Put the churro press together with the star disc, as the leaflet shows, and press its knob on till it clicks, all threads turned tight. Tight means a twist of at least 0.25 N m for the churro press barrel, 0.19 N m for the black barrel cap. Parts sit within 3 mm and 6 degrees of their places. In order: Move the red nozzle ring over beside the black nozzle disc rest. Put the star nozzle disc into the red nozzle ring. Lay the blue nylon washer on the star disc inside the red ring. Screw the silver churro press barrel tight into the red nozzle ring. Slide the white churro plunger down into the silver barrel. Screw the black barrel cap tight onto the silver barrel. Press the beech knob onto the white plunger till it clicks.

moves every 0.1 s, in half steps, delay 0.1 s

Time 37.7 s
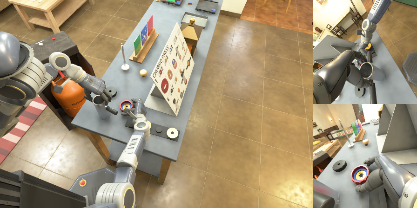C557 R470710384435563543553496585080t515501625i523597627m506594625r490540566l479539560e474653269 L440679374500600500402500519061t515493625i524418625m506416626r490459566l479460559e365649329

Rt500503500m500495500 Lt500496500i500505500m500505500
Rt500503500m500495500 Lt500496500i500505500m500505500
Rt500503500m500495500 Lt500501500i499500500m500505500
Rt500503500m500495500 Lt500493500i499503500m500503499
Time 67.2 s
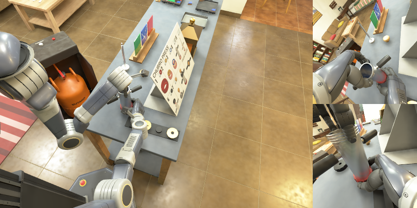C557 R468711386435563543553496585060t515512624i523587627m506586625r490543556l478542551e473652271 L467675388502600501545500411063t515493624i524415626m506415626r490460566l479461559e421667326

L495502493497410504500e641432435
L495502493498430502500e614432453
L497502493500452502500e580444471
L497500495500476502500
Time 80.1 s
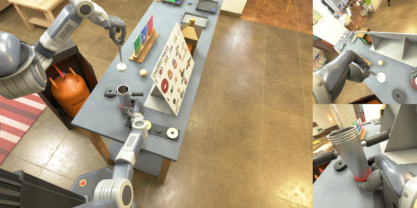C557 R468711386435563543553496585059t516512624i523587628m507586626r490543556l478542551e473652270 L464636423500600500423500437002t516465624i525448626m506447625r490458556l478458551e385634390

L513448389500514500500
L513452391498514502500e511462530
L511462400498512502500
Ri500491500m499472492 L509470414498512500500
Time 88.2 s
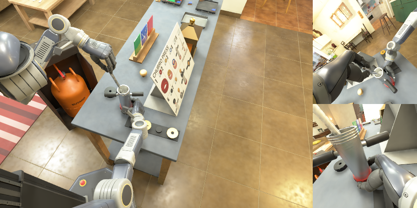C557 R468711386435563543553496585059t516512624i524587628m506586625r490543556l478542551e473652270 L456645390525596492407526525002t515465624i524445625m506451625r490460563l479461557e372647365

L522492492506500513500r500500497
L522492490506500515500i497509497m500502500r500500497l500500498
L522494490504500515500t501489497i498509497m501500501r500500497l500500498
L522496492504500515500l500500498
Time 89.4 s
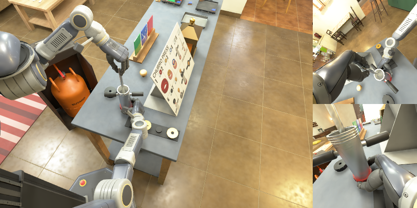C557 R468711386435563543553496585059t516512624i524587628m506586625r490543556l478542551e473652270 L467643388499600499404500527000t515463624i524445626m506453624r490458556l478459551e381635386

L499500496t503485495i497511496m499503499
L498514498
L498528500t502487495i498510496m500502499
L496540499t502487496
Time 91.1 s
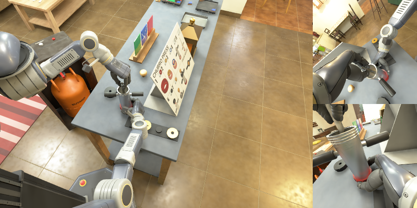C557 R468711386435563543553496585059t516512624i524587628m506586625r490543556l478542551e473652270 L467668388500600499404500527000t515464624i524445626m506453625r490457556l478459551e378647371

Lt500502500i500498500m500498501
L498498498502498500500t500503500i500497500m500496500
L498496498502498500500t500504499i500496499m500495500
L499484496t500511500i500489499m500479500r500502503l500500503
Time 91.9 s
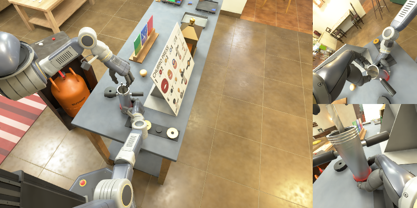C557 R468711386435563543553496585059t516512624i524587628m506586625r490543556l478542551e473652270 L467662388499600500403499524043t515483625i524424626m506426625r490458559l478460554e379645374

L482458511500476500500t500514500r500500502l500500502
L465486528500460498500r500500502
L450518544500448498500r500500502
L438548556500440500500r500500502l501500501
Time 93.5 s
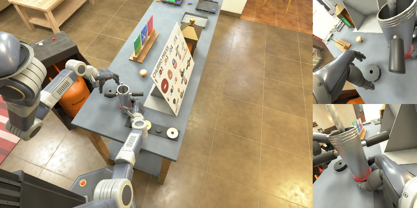C557 R468711386435563543553496585059t516512624i524587628m506586625r490543556l478542551e473652270 L442701411500600500423500437089t515505625i524401626m506401625r490460566l479461560e381660331

hold
L499512496t500496500i500504500m501505500
L499526496
L499530496i500504500m500505501
L501530496t500497499i500504499m500505500
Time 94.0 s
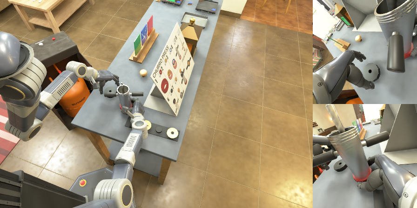C557 R468711386435563543553496585059t516512624i524587628m506586625r490543556l478542551e473652270 L442705411500600500422500437082t515502625i524405626m507406625r490460566l479461560e381660331

L500526498t500497500i500504500m500505500
L498520498t500496500i500504500m500505500
L499510496t500495500i500506500m500505500
Lm500505500
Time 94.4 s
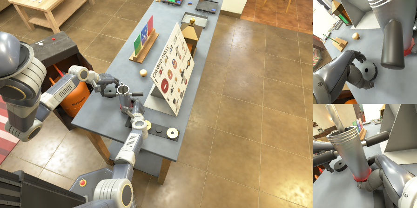C557 R468711386435563543553496585059t516512624i524587628m506586625r490543556l478542551e473652270 L442711411500600500423500437073t515498625i524410625m506411625r490460566l479461560e381660330

Lt500496500i500505500m500505500
Lt500496500i500505500m500505500
Lt500496500i500505500m500505500
Lt500501500i500505500m500500499
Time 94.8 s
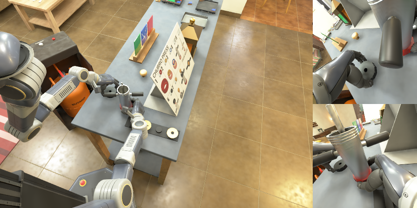C557 R468711386435563543553496585059t516512624i524587628m506586625r490543556l478542551e473652270 L442711411500600500423500437063t515494624i524416625m506417625r490460566l479461560e381660330

Rt500536491i498490501m499472492 Lt500494500i500502500m500502499
Lt501482499i499507499m500507498r500499498l501499498
Lt502470497i499511499m500513498r500500497
Lt502470496i499514499m500514498l501500497
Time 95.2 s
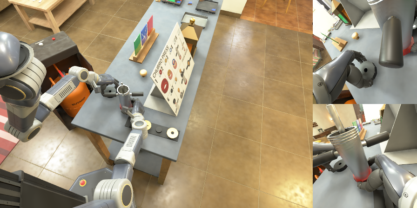C557 R468711386435563543553496585059t515512624i523587628m505586625r490543556l478542551e473652270 L442711411500600500423500437061t515493624i524417625m506417625r490460565l479461559e381660330

Lt502469495i499516498m500516497r500500497l501500497
Lr500500497
L500500500r500500497l500500498
Lr500500497l500500498
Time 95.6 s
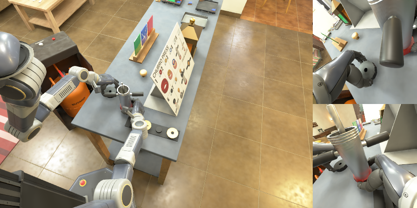C557 R468711386435563543553496585059t515512624i523587628m505586625r490543556l478542551e473652270 L442711411500600500423500437059t515492624i524418625m507418625r490460561l479461555e381660330

hold
Lr500499497l500499498
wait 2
L496482499r499499498l500499498
L493464503
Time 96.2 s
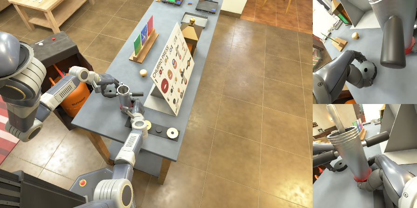C557 R468711386435563543553496585059t515512624i523587628m505586625r490543556l478542551e473652270 L442711411500600500422500437059t515492624i524418625m507418625r490459558l479460553e381660330

L486444512500502498500
L479426519500504498500r500498499l500499499
L477408518500506500500
L479396515500506500500e473484552
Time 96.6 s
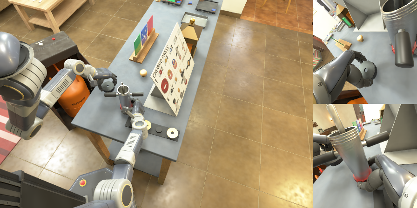C557 R468711386435563543553496585059t515512624i523587628m505586625r490543556l478542551e473652270 L439697415501600500421501438059t515492624i524418625m507418625r490458556l478458551e380660335

L489388506500508500500e463474561
L501386494500508500500e464470565
L518390479500508500500
L532398465500508500500
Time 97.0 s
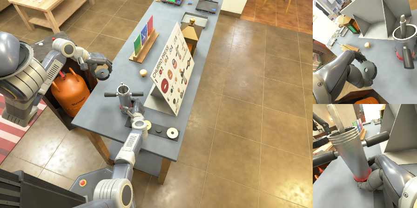C557 R468711386435563543553496585059t515512624i523587628m505586625r490543556l478542551e473652270 L438673415501600500418500443059t515492624i524418625m507418625r490457555l478458550e373654349

L547410451500508500500
L557424441500506500500
L567446430500506500500
L572466425500506500500e531492558
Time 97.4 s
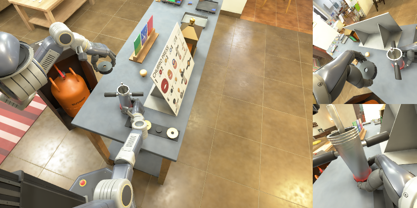C557 R468711386435563543553496585059t515512624i523587628m505586625r490543556l478542551e473652270 L447656406500600500415500447059t515492624i524418625m507418625r490457555l478458550e371649360

L569484429500506500500e539502545
L560500437e539506531
L545508453498502498500
L528510468498502498500
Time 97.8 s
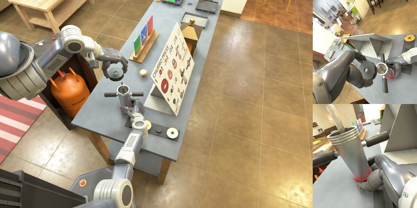C557 R468711386435563543553496585059t515512624i523587628m505586625r490543556l478542551e473652270 L462652392500600501413500450059t515492624i524418625m507418625r490457555l478458550e379648370

L513506484t503470495i498516498
hold
hold
hold
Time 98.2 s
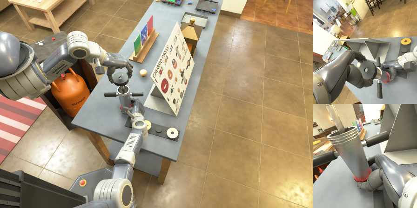C557 R468711386435563543553496585059t515512624i523587628m505586625r490543556l478542551e473652270 L467653388501600500413500451059t515492624i524418625m507418625r490457555l478458550e381649371

hold
L500510498
L500522498
L500528498
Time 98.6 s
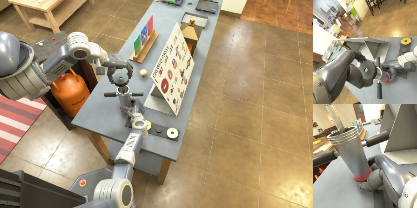C557 R468711386435563543553496585059t515512624i523587628m505586625r490543556l478542551e473652270 L467655388501600500413500451059t516492624i524418625m507418625r490457555l478458550e381650370

L498532498502500500500
L498540498
L498546498
L499540496
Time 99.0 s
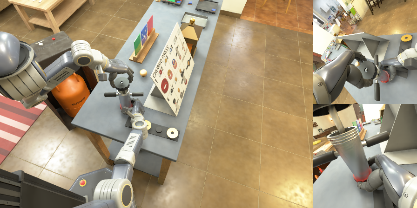C557 R468711386435563543553496585059t515512624i523587628m505586625r490543556l478542551e473652270 L467665388500600500413500451059t516492624i524418625m507418625r490457555l478458550e379654360

L499530496
L498522498
L498518498
L498510498
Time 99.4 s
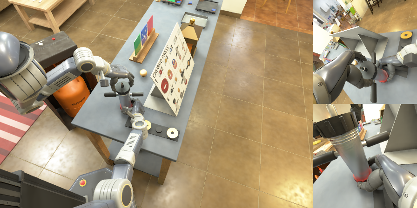C557 R468711386435563543553496585059t515512624i523587628m505586625r490543556l478542551e473652270 L467671388501600500413501451059t516492624i524418625m507418625r490457555l478458550e377654355

hold
hold
L498504500500522500500t501471496i498515499
L498504498500548500500t501472497i498514499m499514497
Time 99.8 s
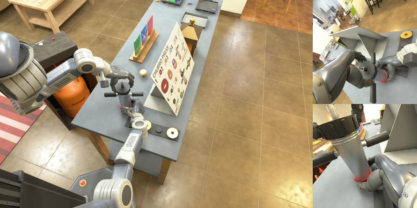C557 R468711386435563543553496585059t515512624i523587628m505586625r490543556l478542551e473652271 L467671388501600500410501457059t516492624i524418625m507418625r490457555l478458550e376653356

L498504498500570502500t501474497
L498504498500590502500t500475497m500513497e485452573
L498504498498604502500i499513498
L496504497498612500500i499513499
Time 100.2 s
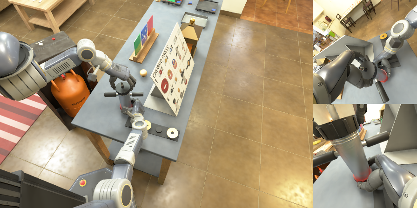C557 R468711386435563543553496585059t515512624i523587628m505586625r490543556l478542551e473652271 L467671387500600500402500519059t516492624i523418625m506418625r490457555l478458550e373643372

L496504497500616500500t500476497m500512498e552462588
L496504497500616500500e576476578
L497502495500618502500
L497502495500616502500
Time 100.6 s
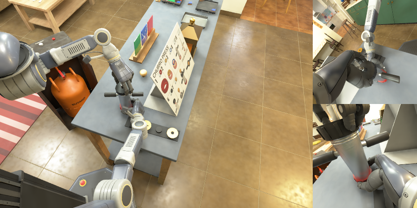C557 R468711386435563543553496585059t515512624i523587628m505586625r490543556l478542551e473652270 L467671387499600500450500587059t515492624i523417625m506418625r490457555l478458550e386635390

L496502497500610500500
L496502497500600500500
L496502497500578502500
L498502498500556502500
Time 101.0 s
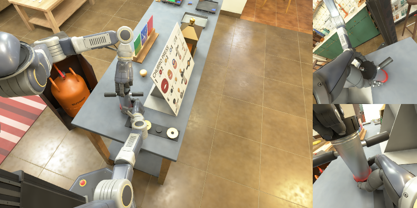C557 R468711386435563543553496585059t515512624i523587628m505585625r490543556l478542551e473652270 L467671387499600500514500599059t515492624i523418625m506418625r490457555l478458550e399627399

L498500498500530500500
hold
hold
L498502498t500482499i500509499m500509498
Lt500494500i500503500m500503500
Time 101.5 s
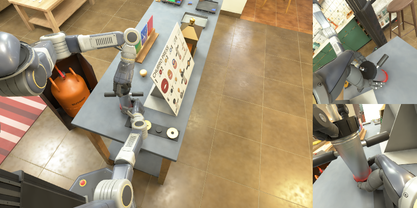C557 R468711386435563543553496585059t515512624i523587628m505585625r490543556l478542551e473652270 L466671387499600500532500595059t515492624i523418625m506418625r490457555l478458550e405625401

L498502498502498500500t500501500i500499500m500499500
L498500498502494500500t501502500i500498500m500498500
L500500498500478500500t501503500i500496500m500497500
L500500498500458500500t501504500i500496500m500496500
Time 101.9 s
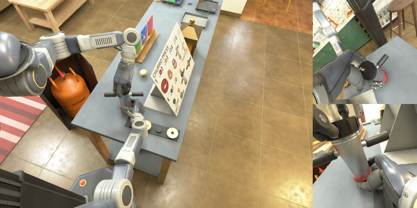C557 R468711386435563543553496585059t515512624i523587628m505585625r490543556l478542551e473652270 L466671387499600501530500595063t514495624i524416625m506416625r490457555l478458550e404625401

L498498498500434500500i500494500m500494500r500502504l500502504
L499498496500414500500t500501500r500501503l500501503e436542459
L500498498500402498500r500502507l501502506
L500498498500394498500r500501504l501501502
